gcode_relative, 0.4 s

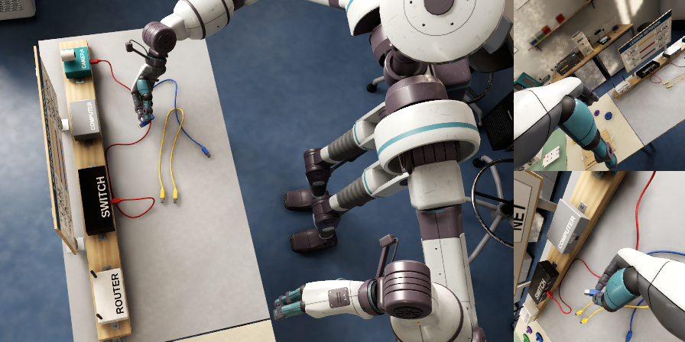R 703 -142 84, -2 98 -22, 39 -19 -90, 0, tips 22 45 153, 24 72 155, 9 56 79. L 373 535 527, 0 0 -100, -100 0 0, 119, tips 21 14 152, 30 -130 154, 6 -130 154. Base. Camera 662 674 1711, -16 -35 -92, -98 13 12

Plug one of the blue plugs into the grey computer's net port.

T1 G91 G1 X39.7 Y-27.1 Z-5.5 A6.8 B17.7 C-15.3 S0.0
